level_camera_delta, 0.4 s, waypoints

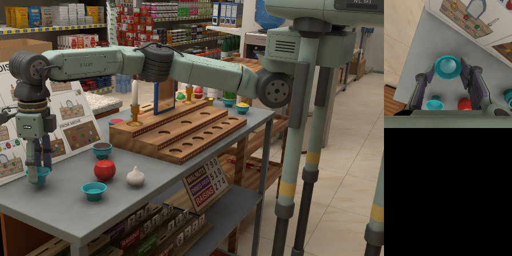R -348 428 923, 1 100 0, 0 0 100, 55. Base. Camera 475, 2 31 95, 100 -5 0

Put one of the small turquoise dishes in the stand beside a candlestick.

R529431533500507500496 B500500500
